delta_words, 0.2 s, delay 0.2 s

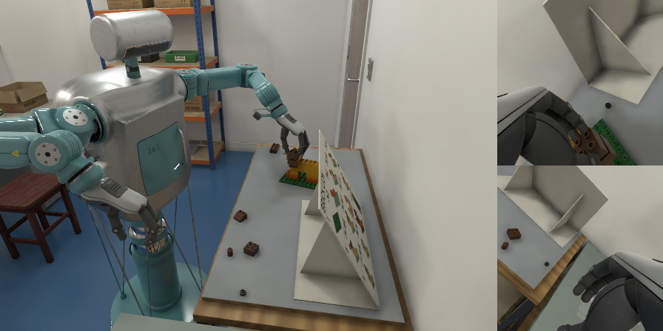R -247 434 529, 0 100 0, 98 0 -19, 43, tips 15 18 125, 21 76 125, 4 76 125. L 143 514 1071, 2 100 -1, -88 2 48, 26, tips 15 -25 124, 21 -66 125, 4 -67 125. Base. Camera 659, -2 47 88, 100 4 0

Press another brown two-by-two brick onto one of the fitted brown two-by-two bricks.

R right 0i500500500m500500500 L right 1 down 3 away 1 tipaway 0 close 15t503478493i500513496m500507498 B500500500
